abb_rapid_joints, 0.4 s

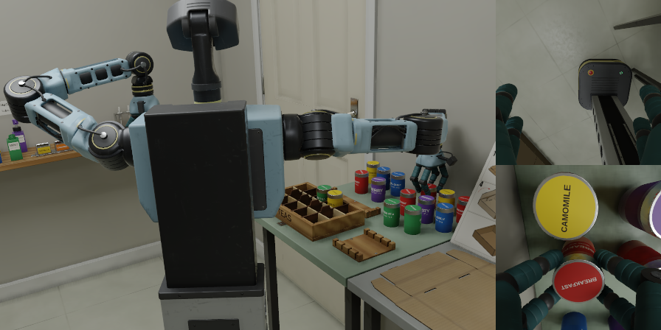R joints 61 77 -66 60 -93 84 43, 436 -612 66, 0 1 -100, -50 87 1, 28, tips 19 -22 131, 19 22 130, -19 21 130, -19 -21 131. L joints 139 64 -111 126 -59 97 -30, 346 221 293, 0 0 -100, 0 -100 0, 112, tips 19 66 131, 19 -66 131, -19 -66 131, -19 66 131. Torso joints 668. Base. Camera -1002 -151 649, 95 6 -31, 5 -100 -7
T_ROB_R: MoveAbsJ [61.2,76.6,-65.6,60.5,-93.2,83.5,42.6], vmax, fine, tool0;
T_ROB_R: g_MoveTo 27.6;
T_ROB_R: Set_thumb [19.0,-21.7,130.6];
T_ROB_R: Set_index [18.6,22.1,130.4];
T_ROB_R: Set_middle [-18.6,21.2,130.4];
T_ROB_R: Set_ring [-18.6,-20.9,130.7];
T_ROB_L: MoveAbsJ [139.4,63.5,-111.0,125.5,-59.1,97.4,-30.0], vmax, fine, tool0;
T_ROB_L: g_MoveTo 111.7;
T_ROB_L: Set_thumb [18.6,66.1,131.0];
T_ROB_L: Set_index [18.6,-66.1,131.0];
T_ROB_L: Set_middle [-18.6,-66.1,131.0];
T_ROB_L: Set_ring [-18.6,66.1,131.0];
Set_torso [667.7];
Set_base [0.0,0.0,0.0];

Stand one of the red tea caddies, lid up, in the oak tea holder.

T_ROB_R: MoveAbsJ [67.6,78.8,-62.2,66.6,-95.6,93.4,46.6], vmax, fine, tool0;
T_ROB_R: g_MoveTo 12.6;
T_ROB_R: Set_thumb [19.0,-17.7,129.6];
T_ROB_R: Set_index [18.6,14.1,128.4];
T_ROB_R: Set_middle [-18.6,13.2,128.4];
T_ROB_R: Set_ring [-18.6,-13.0,128.6];
T_ROB_L: MoveAbsJ [139.4,63.6,-111.1,125.6,-59.2,97.5,-30.0], vmax, fine, tool0;
Set_base [0.1,0.1,0.0];
